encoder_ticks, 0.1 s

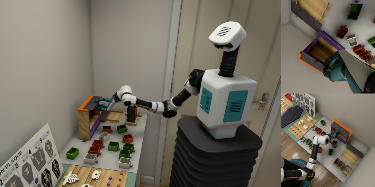R joints 13 32 102 10 -65 -152, 568 -476 228, 94 -34 0, 0 0 -100, 16, tips 15 32 124, 24 62 125, 6 63 125, -10 40 66, -21 39 60. Torso joints 395. Base. Camera 595 779 831, -23 -89 -39, -97 23 5
2195,2407,3214,2161,1312,313,16,15,32,124,24,62,125,6,63,125,-10,40,66,-21,39,60,395,0,0,2048

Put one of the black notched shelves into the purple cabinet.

2208,2399,3203,2155,1303,307,16,15,32,124,24,62,125,6,63,126,-10,40,66,-21,39,60,395,0,0,2048
